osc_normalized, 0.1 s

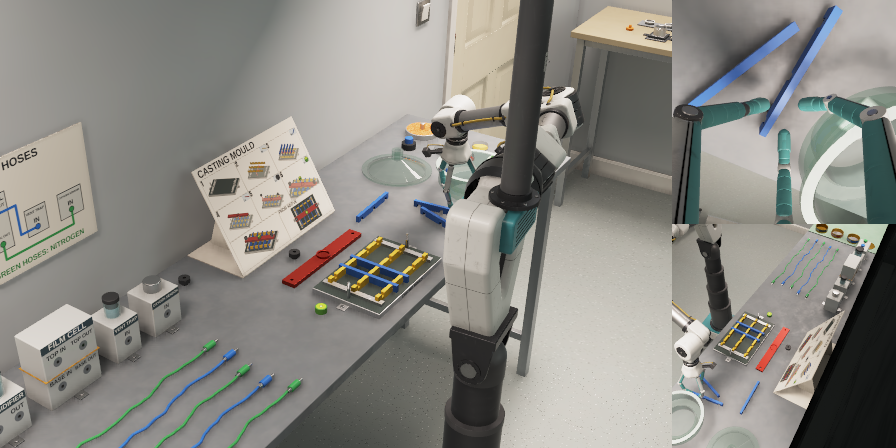R 370 -796 51, 2 -14 -99, 1 -99 14, 36, tips 0 -25 200, 21 12 200, -21 12 199. Base. Camera -418 1357 1298, 41 -76 -51, -88 -48 0

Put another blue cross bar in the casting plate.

[0.000, 0.000, 0.000, 0.000, 0.000, 0.000, 0.59, 0.000, 0.000, 0.000, 0.000, 0.000, 0.000, 0.000, 0.000, 0.000, 0.000, 0.000, 0.000]
